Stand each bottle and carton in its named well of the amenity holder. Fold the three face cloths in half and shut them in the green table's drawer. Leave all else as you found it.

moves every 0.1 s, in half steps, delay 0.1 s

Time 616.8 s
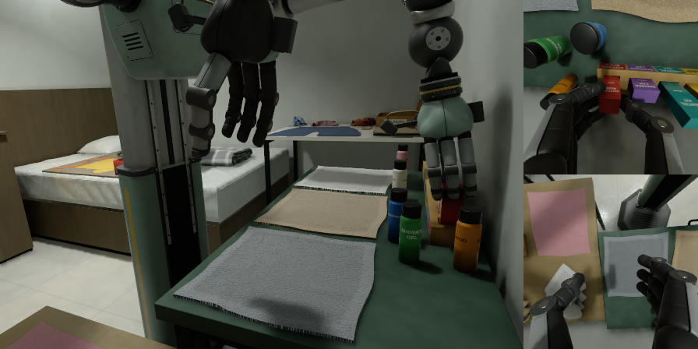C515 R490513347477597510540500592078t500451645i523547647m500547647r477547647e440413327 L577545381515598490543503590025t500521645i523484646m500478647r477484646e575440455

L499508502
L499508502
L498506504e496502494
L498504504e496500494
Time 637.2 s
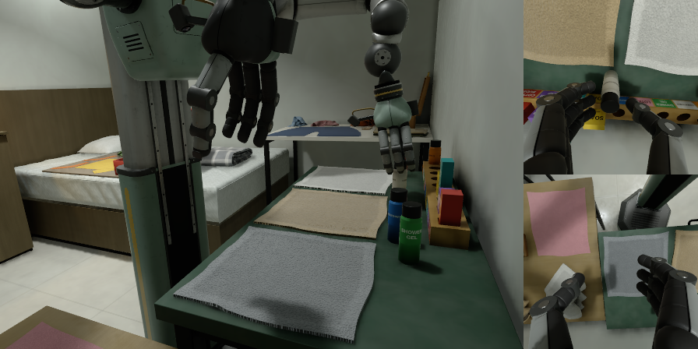C515 R491513347477597510540500592078t500451645i523547647m500547647r477547647e440413327 L578546435518598492541500591044t500532645i523470646m500470647r477470646e587443503

Lt500489500i500511500m500511500r500511500
L499498502t500490500i500510500m500505500r500506500
Lt500496500i500504500m500506500r500505500
Lt500501500i500504500m500501499r500504500
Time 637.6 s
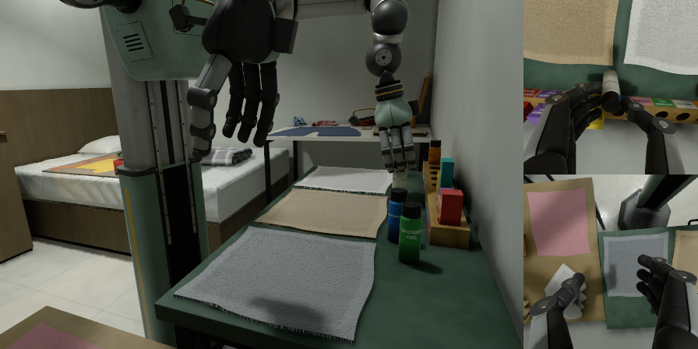C515 R491513347477597510540500592078t500451645i523547647m500547647r477547647e440413327 L579546435518598492541500591024t500522645i523481646m500480647r477481646e587443504

Lt500498499i500499500m500504499r500501500
Lt500494498i500501499m500505498r500502499
Lt500490497i500502499m500506498r500503499
hold
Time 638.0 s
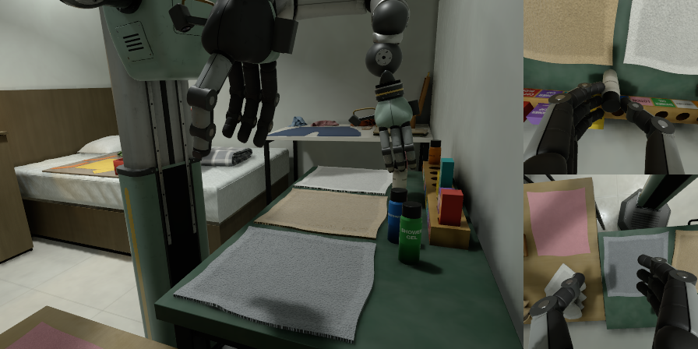C515 R491513347477597510540500592078t500451645i523547647m500547647r477547647e440413327 L579546435518598492541500591023t500521645i523483646m500480647r477483646e587443504

Li500503500m500508498
Lm500510498
Lm500511497r500501499
Lr500502500
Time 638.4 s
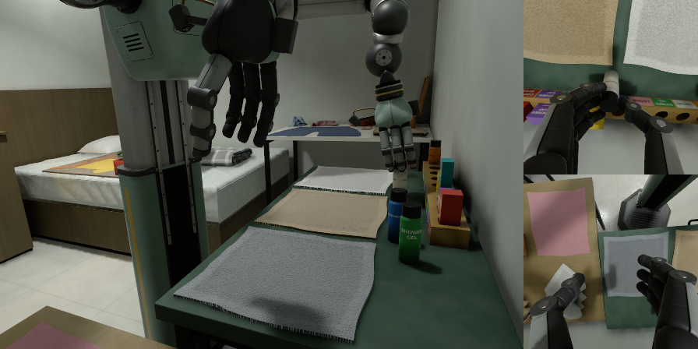C515 R491513347477597510540500592078t500451645i523547647m500547647r477547647e440413327 L579546435518598492541500591021t500518644i523485645m500479647r477486646e587443504

Lt500493498i500501500
L497496501
L497484501
L497468501
L499450502
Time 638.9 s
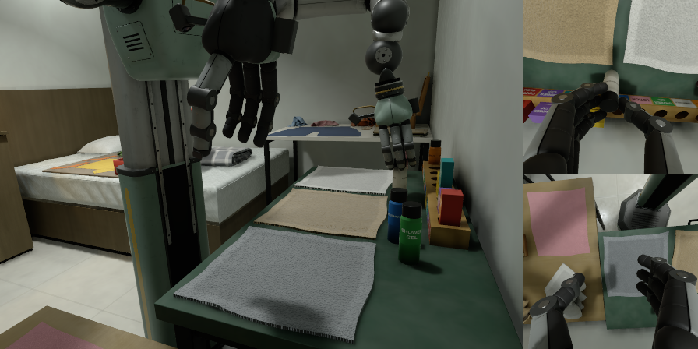C515 R491513347477597510540500592078t500451645i523547647m500547647r477547647e440413327 L579544435518598492541500591021t500518644i523487645m500479647r477488646e587442504

L500440504
L508438511i500501500m500512497
L519446520e494470535
L533466532e492482543
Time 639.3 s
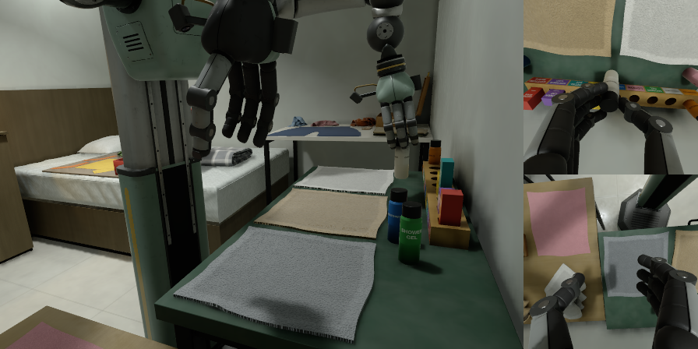C515 R491513347477597510540500592078t500451645i523547647m500547647r477547647e440413327 L580531437518598492541500591021t500518644i523487645m500479648r477488646e586436508

L545486540499500502500e490496556
L549496546e489504559
L549496546e489512550
L547498545502500501500e489512544
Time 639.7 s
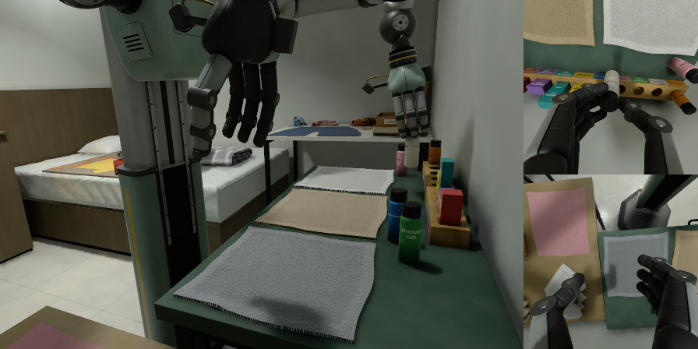C515 R491513347477597510540500592078t500451645i523547647m500547647r477547647e440414327 L590528446517598491541501591021t500518644i523488645m500479648r477488646e584434520

L547500545m500512496e488506543
L546498543500500500500t500494499
L547498545
L547496545500500500500
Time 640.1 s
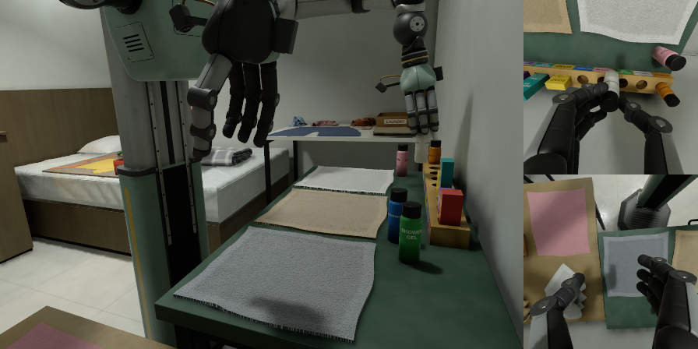C515 R491513347477597510540500592078t500451645i523547647m500547647r477547647e440414327 L601529455516598491541501591021t500519645i523488645m500479648r477488646e581437530

L547498545
L548498544500500500500t500494498i500499500m500510497
L546500543t500495498m500509497r500499500
L540510540500500500500t500496498
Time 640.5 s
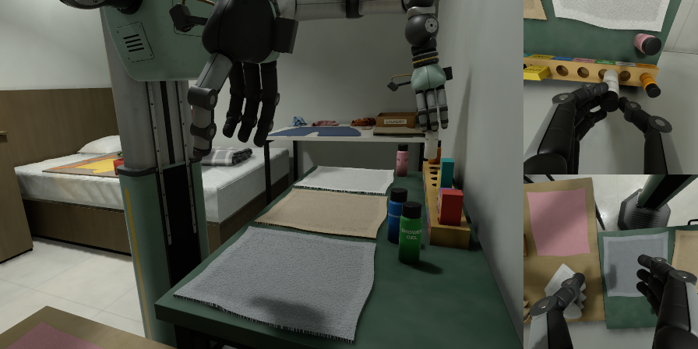C515 R491513347477597510540500592078t500451645i523547647m500547647r477547647e440414327 L612529465516598491541502591021t500519645i523487645m500479648r477488646e578439538

L533522532i500499500
L518528518m500510497
L504526506t500494498m500511497
L497516501t500492498i500501500r500501500e504498491
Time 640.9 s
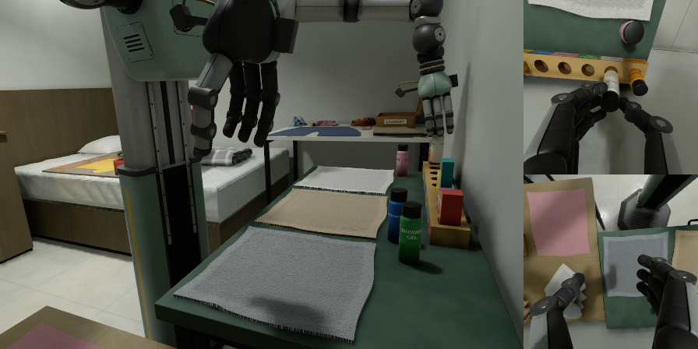C515 R491513347477597510540500592078t500451645i523547647m500547647r477547647e440414327 L618534471515598491541502591021t500519645i523486645m500480648r477487646e576441541

Lt500491497m500511496
L496496498500500500500
Lt500492498
Lt500494498m500511497
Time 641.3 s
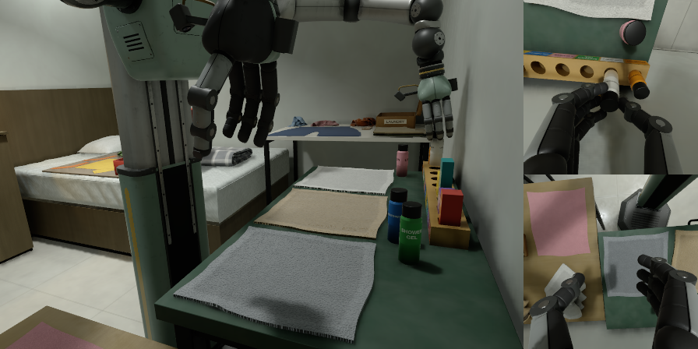C515 R491513347477597510540500592078t500451645i523547647m500547647r477547647e440413327 L618535471515598491541502591021t500518645i523487645m500479648r477488646e576441540

L496500498
L495502497m500510497
L495504497t500495499
L496504500i500499500r500499500
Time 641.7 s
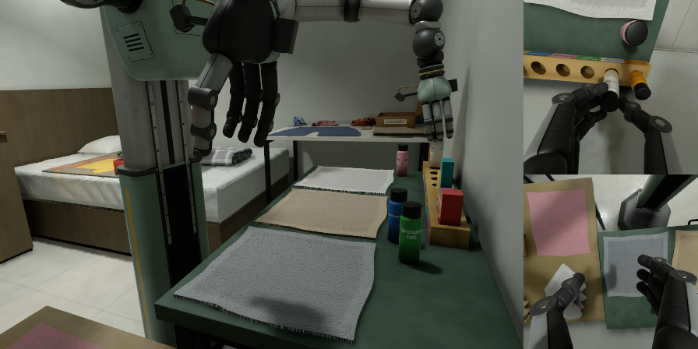C515 R491513347477597510540500592078t500451645i523547647m500547647r477547647e440413327 L618536470515598491541502591021t500518645i523487645m500479648r477488646e577441540

L497506501
L497506501t500495498
L497506501t500496498
L498506499
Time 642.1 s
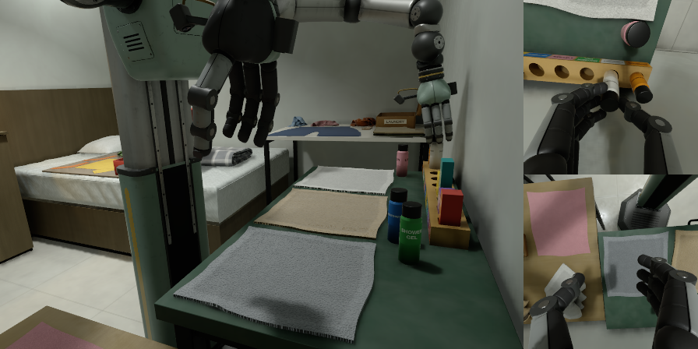C515 R491513347477597510540500592078t500451645i523547647m500547647r477547647e440413327 L618538470515598491541502591021t500519645i523487645m500479648r477487646e577441540

L498508499m500511497
L497508501t500494498r500501500
L497508501t500492498i500501500
L496506500
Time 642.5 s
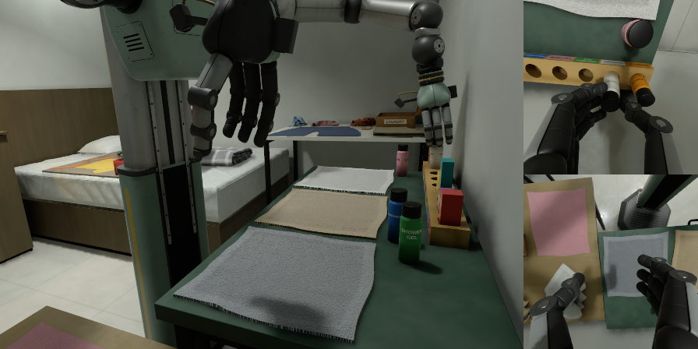C515 R491513347477597510540500592078t500451645i523547647m500547647r477547647e440413327 L618540470515598491541502591021t500520645i523487645m500480648r477487646e577442539

L496506500
L497508501t500493498
L497508501t500494498
L497506501t500495499i500499500m500510497r500499500
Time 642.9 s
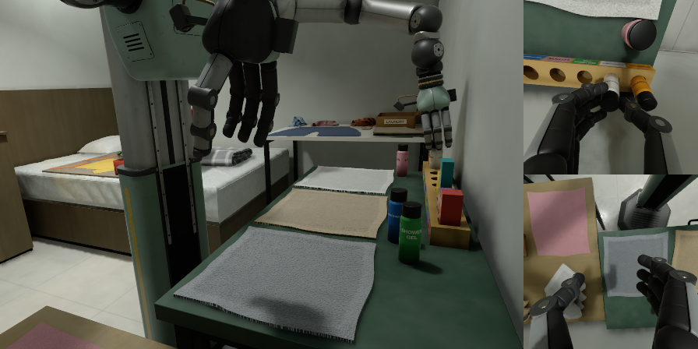C515 R491513347477597510540500592078t500451645i523547647m500547647r477547647e440413327 L618542470515598491541502591021t500519645i523487645m500480648r477488646e577443539

L498506499t500496499
L498506499m500509497
L496504500
hold
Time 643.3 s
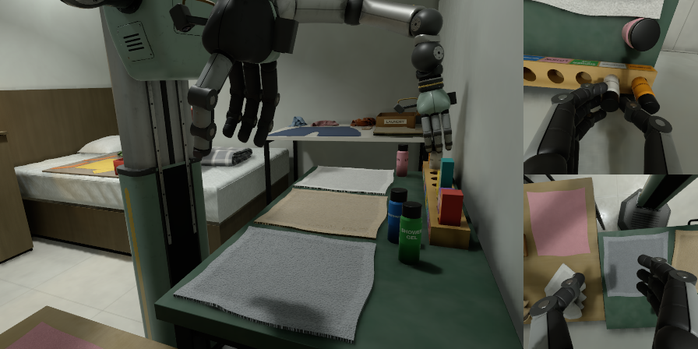C515 R491513347477597510540500592078t500451645i523547647m500547647r477547647e440413327 L618544470515598491541502591021t500519645i523487645m500480648r477487646e578443538

L497496501
hold
hold
hold
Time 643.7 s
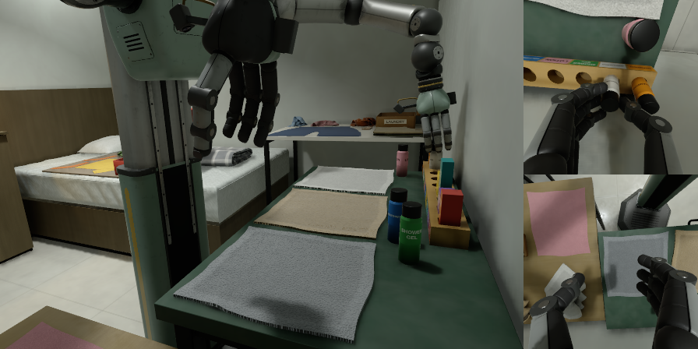C515 R491513347477597510540500592078t500451645i523547647m500547647r477547647e440413327 L618544470515598491541502591021t500519645i523486645m500480648r477487646e578443538

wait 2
Lt500498499m500505498
Lt500499500m500501500
Lt500501500m500499500
Li500499500r500499500
Lt500501500i500498500m500499500r500498500
Lt500502500i500497500r500497500
Lt500505499i500495500m500496499r500495500
Lt500507500i500491501m500494499r500490501
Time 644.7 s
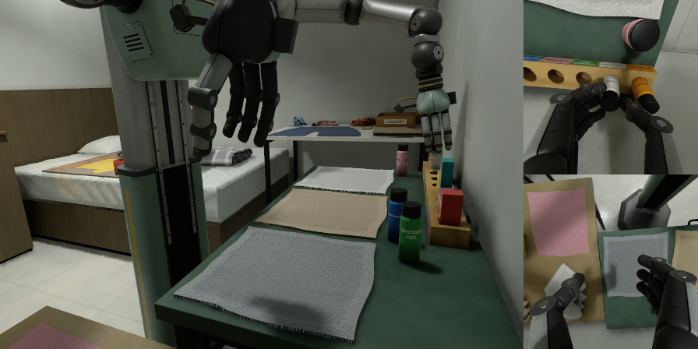C515 R491513347477597510540500592078t500451645i523547647m500547647r477547647e440413327 L618544470515598491541502591026t500522646i523484645m500478648r477485646e578443539

Li500491501m500495499r500490501
Lm500498500
hold
Li500498500
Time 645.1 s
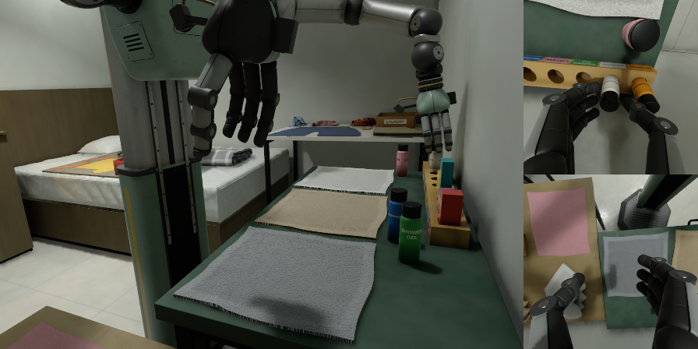C515 R491513347477597510540500592078t500451645i523547647m500547647r477547647e440413327 L618544470515598491541502591036t500527645i523476646m500473647r477476646e578443539

Lm500501499
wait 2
L497484501
L497466501
L496446498
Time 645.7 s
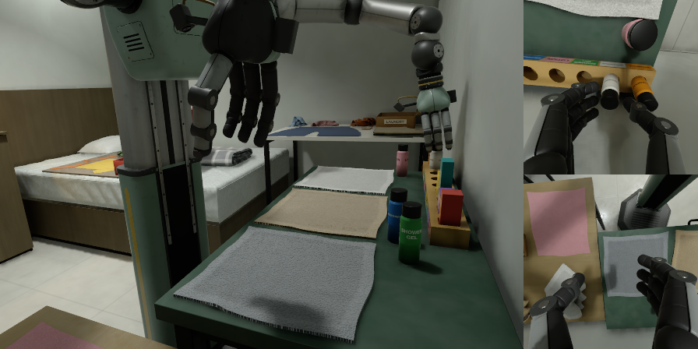C515 R491513347477597510540500592078t500451645i523547647m500547647r477547647e440413327 L618542470515598491541502591035t500528645i523474646m500474646r477475646e577443539

L494434495t500501499i500498500m500499500r500498500
L484442479t500504499i500495500m500495500r500495500
L473460460
L467478446
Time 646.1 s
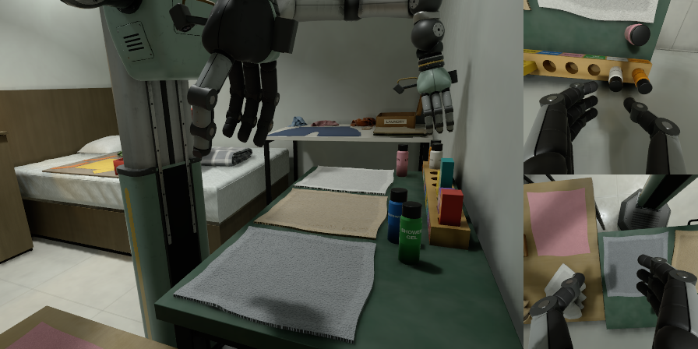C515 R491513347477597510540500592078t500451645i523547647m500547647r477547647e440413327 L615530467515598491541502591039t500529645i523472646m500472646r477472647e577440540

L461492438t500502500e521486452
L459498439e520484450
L459498438
L460498440
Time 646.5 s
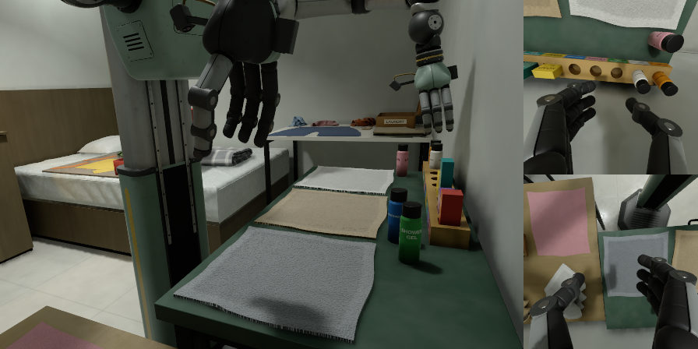C515 R491513347477597510540500592078t500451645i523547647m500547647r477547647e440413327 L608528454515598492541501591044t500532645i523470646m500469646r477470647e581437531

L459498439
L459498439
L459498439499500497500
L461498438e510490434
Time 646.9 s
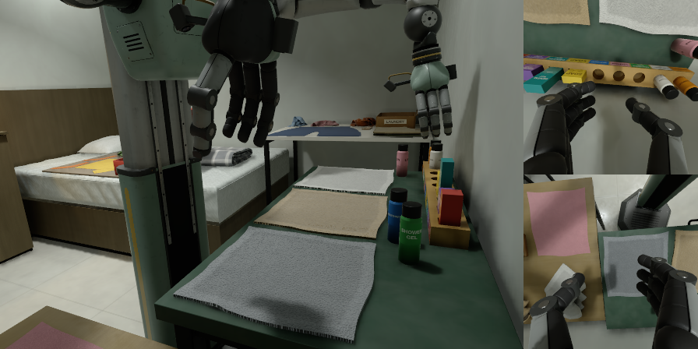C515 R491513347477597510540500592078t500451645i523547647m500547647r477547647e440413327 L599528440516598492541501591044t500532645i523469646m500469646r477470647e584436518

L460498440
L460498440
L459498439
L460498440
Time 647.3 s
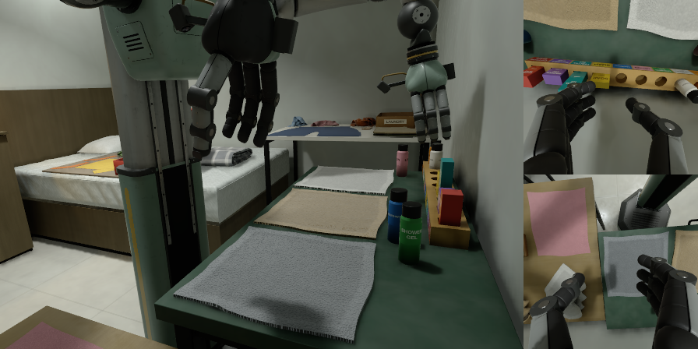C515 R491513347477597510540500592078t500451645i523547647m500547647r477547647e440413327 L591528427517598492541501591044t500532645i523469646m500469646r477470647e586434504

L461498438e494482426
L460498440e489472423
L460496440e487482427
L460498440
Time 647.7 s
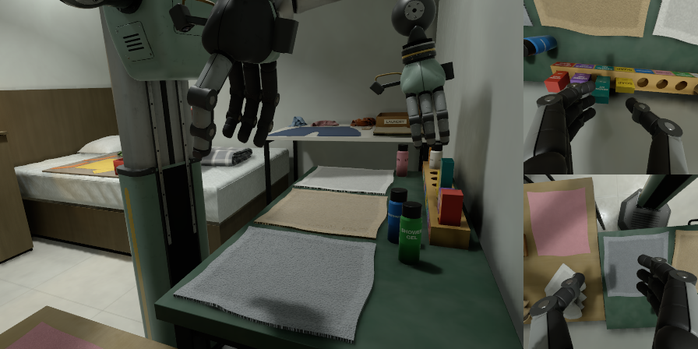C515 R491513347477597510540500592078t500451645i523547647m500547647r477547647e440413327 L583528413517598492541501591044t500532645i523469646m500469646r477470647e585431488

L460498440
L460498440
L460498440
L462498441499500497500
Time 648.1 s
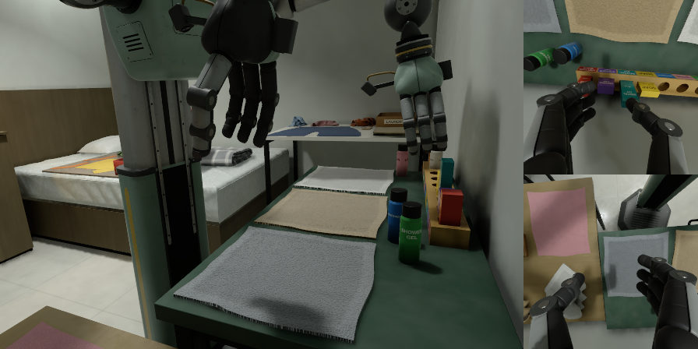C515 R491513347477597510540500592078t500451645i523547647m500547647r477547647e440413327 L574528399517598492541501591044t500532645i523469646m500469646r477470647e582431473

L460498440
L459500442e467494435
L460498440e459480433
L462496441e455482433
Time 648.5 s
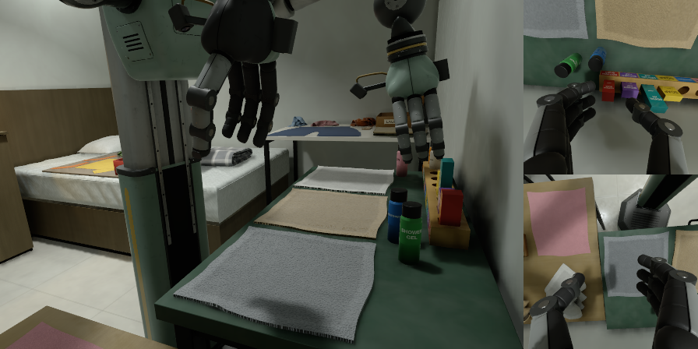C515 R491513347477597510540500592078t500451645i523547647m500547647r477547647e440413327 L566528386518598492541500591044t500532645i523469646m500469646r477470647e576431458

L462498441
L462500441
L463504444
L468522455
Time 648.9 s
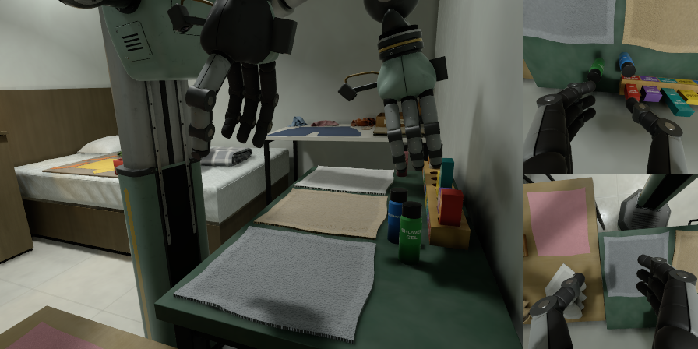C515 R490513347477597510540500592078t500451645i523547647m500547647r477547647e440413327 L557528372518598492541500591044t500532645i523469646m500469646r477470647e566429445

L476542468
L489558486
L499564497
L501556503
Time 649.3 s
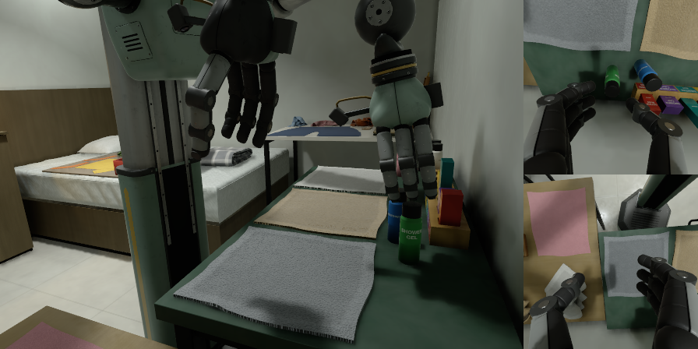C515 R490513347477597510540500592078t500451645i523547647m500547647r477547647e440413327 L553539365518598492541500591044t500532645i523469646m500469646r477470647e560436437

L500538504
L498518504
L498504504
hold
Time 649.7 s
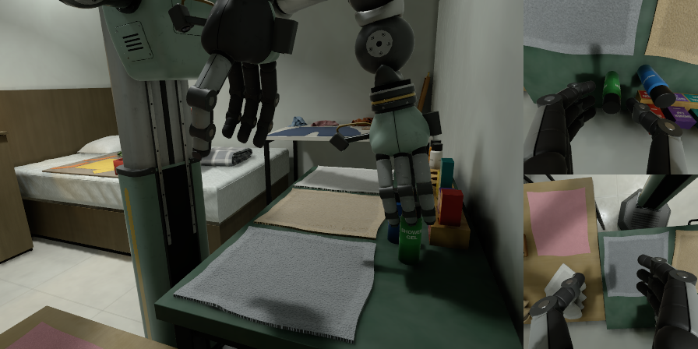C515 R491513347477597510540500592078t500451645i523547647m500547647r477547647e440413327 L553546365518598491541501591044t500532645i523469646m500469646r477470647e560442435

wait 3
L500498504
hold
hold
L504498506t500499500i500501500m500501500r500502500
L505498507t500495500i500505500m500505500r500505500
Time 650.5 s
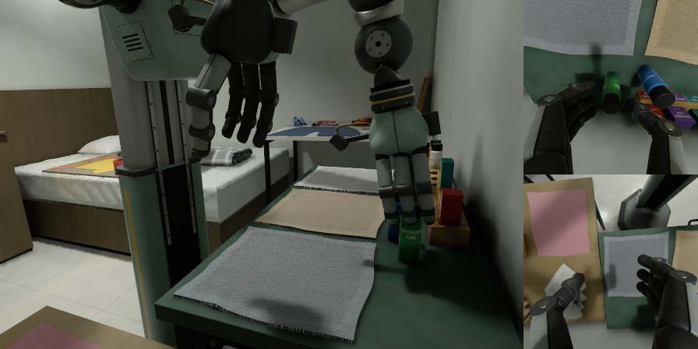C515 R490513347477597510540500592078t500451645i523547647m500547647r477547647e440413327 L553546366518598491541501591044t500532645i523469646m500469646r477470647e560442436

Lt500492500i500508500m500508500r500509500
L503498504t500489500i500511500m500511500r500511500
Lt500489500i500511500m500511500r500511500
Lt500498500i500501500m500501500r500501500
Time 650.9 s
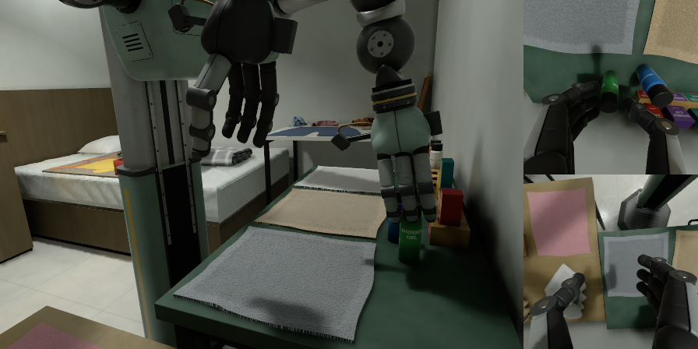C515 R491513347477597510540500592078t500451645i523547647m500547647r477547647e440413327 L554546366518598491541501591031t500525645i523476647m500476646r477477647e561442436

Lt500495498i500502499m500502499r500503499
Lt500492497i500503498m500504498r500503498
Lt500491497i500504499
Lm500506499r500503499
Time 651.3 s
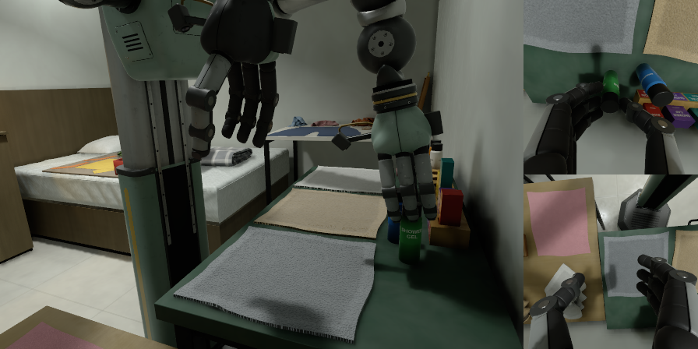C515 R490513347477597510540500592078t500451645i523547647m500547647r477547647e440413327 L554546366518598491541501591023t500520644i523481646m500479646r477483646e561442436

L498498504i500502500r500502500
Lt500495499m500508498
Li500502500m500509498
Lm500510498r500501500
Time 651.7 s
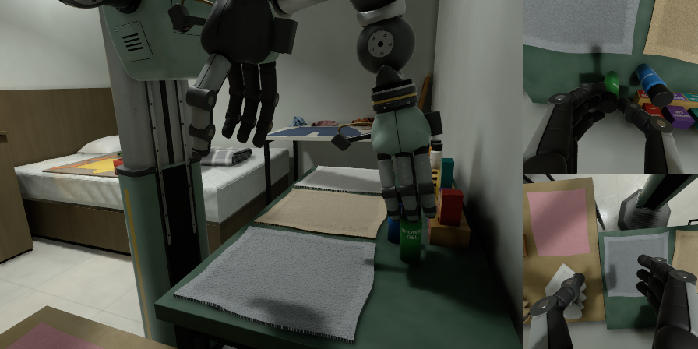C515 R490513347477597510540500592078t500451645i523547647m500547647r477547647e440413327 L554546366518598491541501591022t500518643i523484645m500478647r477486645e561442436

Lt500495499r500501500
Lt500494498i500501500r500502500
L501496503t500493498i500501500
L501484503m500510497
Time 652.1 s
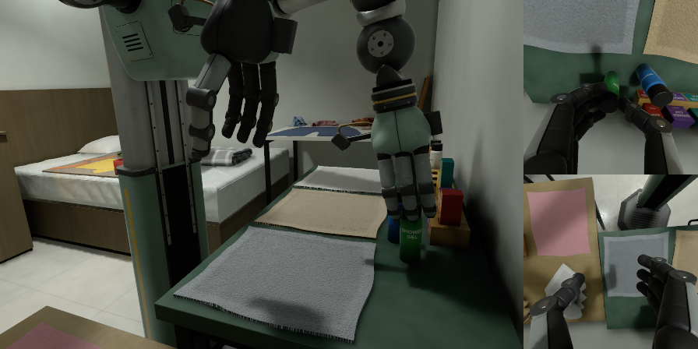C515 R490513347477597510540500592078t500451645i523547647m500547647r477547647e440413327 L554546366518598491541501591022t500518644i523486645m500478647r477487645e561442436

L498470504
L498452504
L498438504
L499432502e495454502
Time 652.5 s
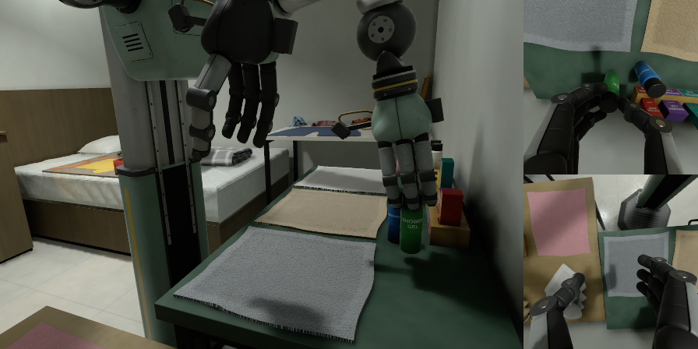C515 R491513347477597510540500592078t500451645i523547647m500547647r477547647e440413327 L554540366518598491541501591021t500518644i523486645m500478647r477488645e561439437

L498432504e490444502
L498432504e491448505
L500432504e488446505
L505436509e488444510
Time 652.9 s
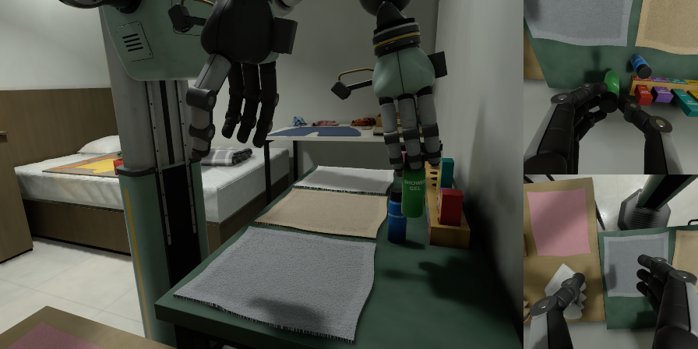C515 R490513347477597510540500592078t500451645i523547647m500547647r477547647e440413327 L554525366518598491541501591021t500518644i523486645m500478647r477488645e561427439

L509438518e497452516
L520456537
L529476550
L534490557
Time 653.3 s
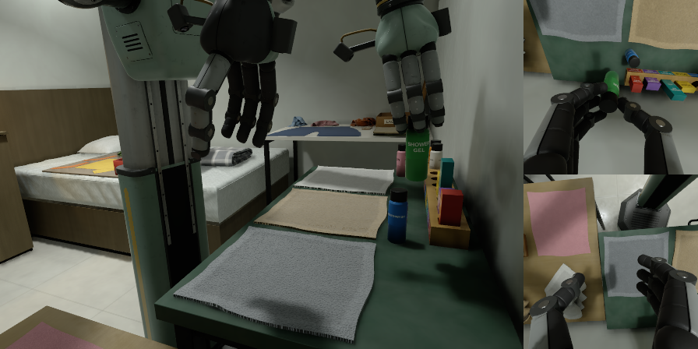C515 R490513347477597510540500592078t500451645i523547647m500547647r477547647e440413327 L556513370518598491541501591021t500518644i523486645m500478647r477488645e561417444

L535496560
L533498559
L534498557e529494550
L534498557e526494551
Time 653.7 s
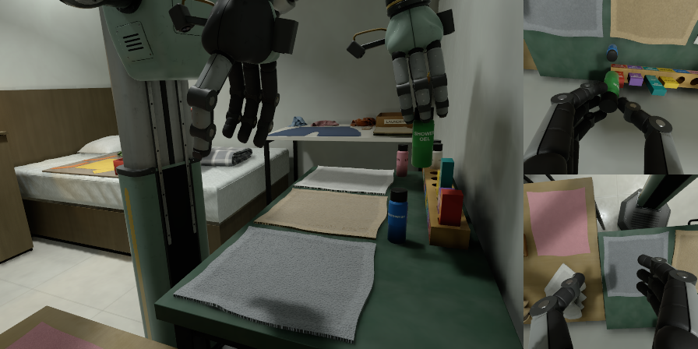C515 R491513347477597510540500592078t500451645i523547647m500547647r477547647e440413327 L564512382518598491541501591021t500518644i523486645m500478647r477488645e569415456

L533498559499500502500i500501500m500512496e527500554
L533500559e526502555
L535500560e521500553
L533498559
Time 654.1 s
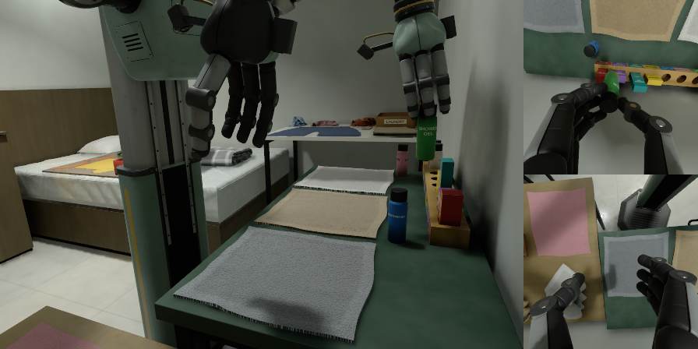C515 R490513347477597510540500592078t500451645i523547647m500547647r477547647e440413327 L572512394517598491541502591021t500518644i523487645m500478647r477488645e575414469

L532498556
L532498556
L535498560
L534498557
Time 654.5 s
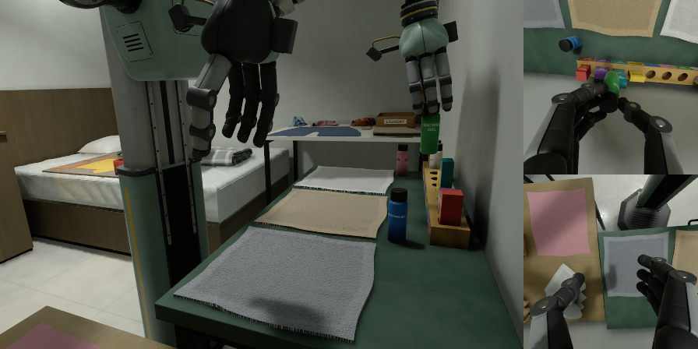C515 R491513347477597510540500592078t500451645i523547647m500547647r477547647e440413327 L580512407517598490541502591021t500518644i523487645m500478647r477488645e580415482

L534498557e508502555
L533498559499500502500e506502556
L533498559e505506558
L532498556e506514556
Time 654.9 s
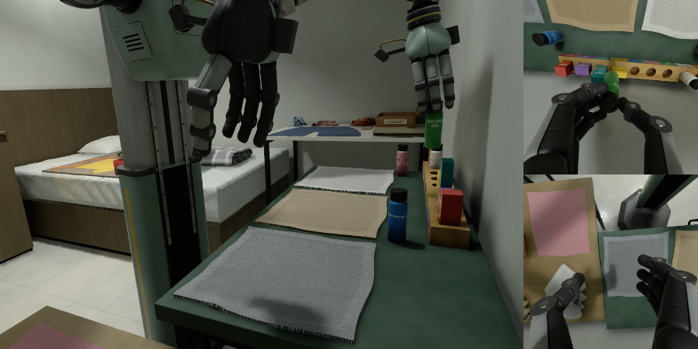C515 R491513347477597510540500592078t500451645i523547647m500547647r477547647e440413327 L587512419516598490541502591021t500518644i523487645m500478647r477488645e582415495

L534500557e506522556
L534500557e502518555
L532498556e498512550
L532496556e495510551
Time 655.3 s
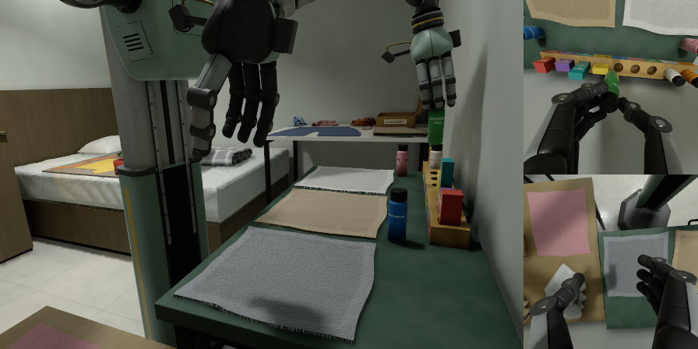C515 R491513347477597510540500592078t500451645i523547647m500547647r477547647e440413327 L595513431516598490541503591021t500518644i523487645m500478647r477488645e582419509

L532498556e494512553
L532498556e493512546
L532498556e492514547
L532500556e490514547
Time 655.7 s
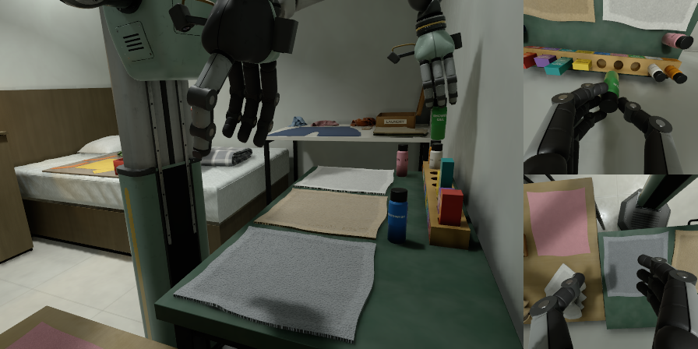C515 R491513347477597510540500592078t500451645i523547647m500547647r477547647e440413327 L603512444516598490541503591021t500518644i523487645m500478647r477488645e581421521

L531504555499500502500e489514539
L527516549
L523532540
L513548524
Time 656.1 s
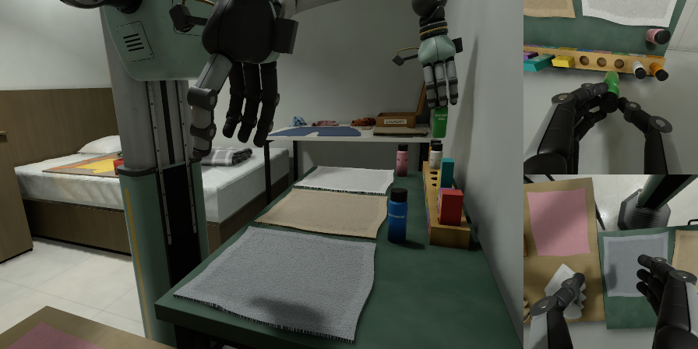C515 R491513347477597510540500592078t500451645i523547647m500547647r477547647e440413327 L610514455515598489541504591021t500518644i523487645m500478647r477488645e578425532

L504560511
L499562502e512538490
L498560499501498498500e512540490
L497550501e508528493
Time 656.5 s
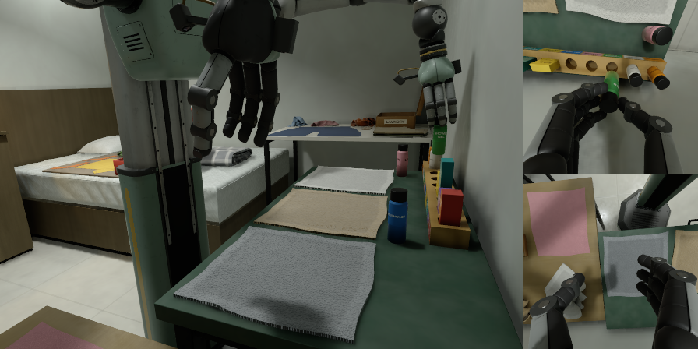C515 R491513347477597510540500592078t500451645i523547647m500547647r477547647e440413327 L612527459515598490541504591021t500518644i523487645m500478647r477488645e579432532

L497532501e505520494
L497514501e504516497
L497504501e503506495
Lt500494499m500512496r500501500
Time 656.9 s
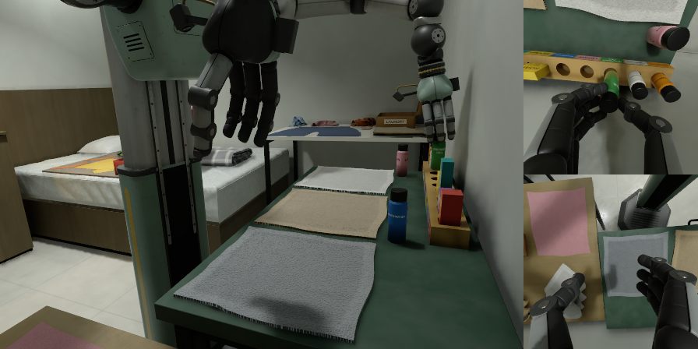C515 R491513347477597510540500592078t500451645i523547647m500547647r477547647e440413327 L612535459515598490541503591021t500518644i523487645m500478647r477488645e580437532

L496496498
hold
hold
L496498500
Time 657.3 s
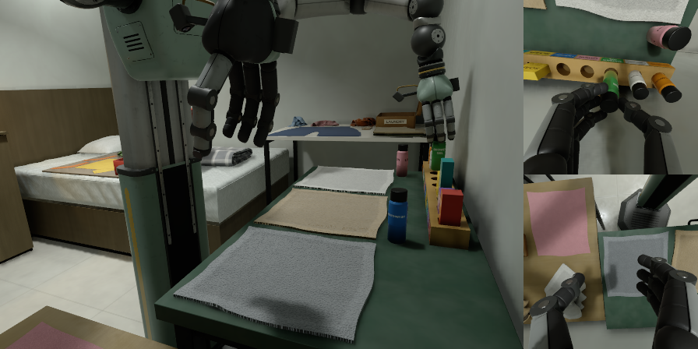C515 R491513347477597510540500592078t500451645i523547647m500547647r477547647e440413327 L612535459515598490541503591021t500518645i523487645m500479647r477489645e580437532

L495498497
Lt500494498m500511497
hold
hold
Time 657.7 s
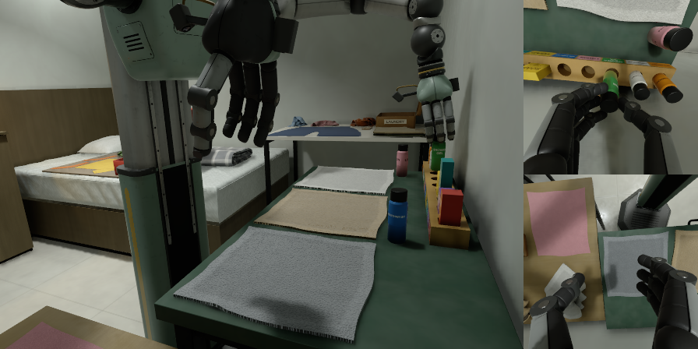C515 R491513347477597510540500592078t500451645i523547647m500547647r477547647e440413327 L612535458515598490541503591022t500519645i523487645m500479647r477489645e580437531

Lt500495498m500510497r500499500
L496500498504500500500
L496504498507500499500
L496506498t500494498
